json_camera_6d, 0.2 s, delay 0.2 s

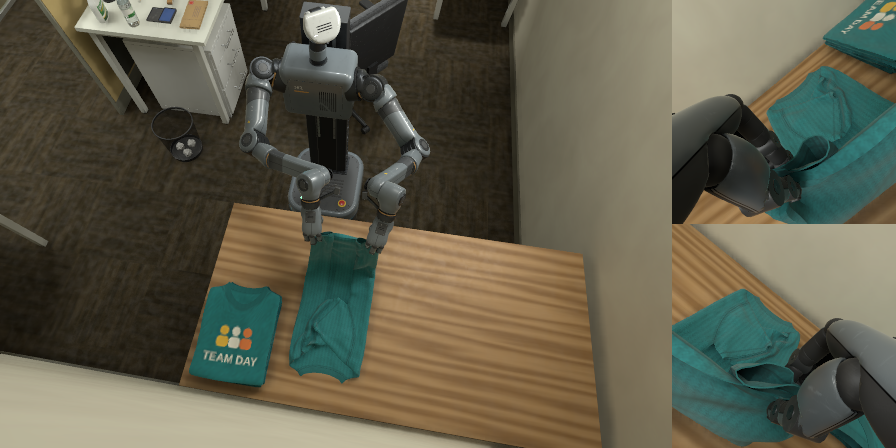R -64 43 1418, 7 45 89, -7 89 -44, 1, tips 17 37 123, 24 54 125, 6 55 124, -13 49 121. L 122 75 1406, -8 43 90, 29 -86 43, 0, tips 16 -35 124, 24 -51 125, 6 -52 125, -13 -48 122. Base. Camera 1557, 0 -41 -91
{"right": {"position": [-0.064, 0.043, 1.418], "rotation": [0.995, 0.037, -0.091, -0.073, 0.894, -0.442], "gripper": 0.001, "thumb": [0.017, 0.037, 0.123], "index": [0.024, 0.054, 0.125], "middle": [0.006, 0.055, 0.124], "ring": [-0.013, 0.049, 0.121]}, "left": {"position": [0.122, 0.075, 1.406], "rotation": [-0.955, -0.292, 0.053, 0.286, -0.856, 0.431], "gripper": 0.000, "thumb": [0.016, -0.035, 0.124], "index": [0.024, -0.051, 0.125], "middle": [0.006, -0.052, 0.125], "ring": [-0.013, -0.048, 0.122]}, "base": [0.000, 0.000, 0.000]}

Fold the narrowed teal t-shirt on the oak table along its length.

{"right": {"position": [-0.065, 0.046, 1.419], "rotation": [0.995, 0.040, -0.091, -0.076, 0.895, -0.440], "gripper": 0.000, "thumb": [0.018, 0.051, 0.118], "index": [0.023, 0.045, 0.121], "middle": [0.006, 0.051, 0.123], "ring": [-0.013, 0.049, 0.121]}, "left": {"position": [0.121, 0.078, 1.407], "rotation": [-0.955, -0.292, 0.054, 0.286, -0.857, 0.428], "gripper": 0.000, "thumb": [0.021, -0.072, 0.106], "index": [0.022, -0.029, 0.114], "middle": [0.006, -0.041, 0.119], "ring": [-0.012, -0.047, 0.121]}, "base": [0.069, 0.000, -0.001]}
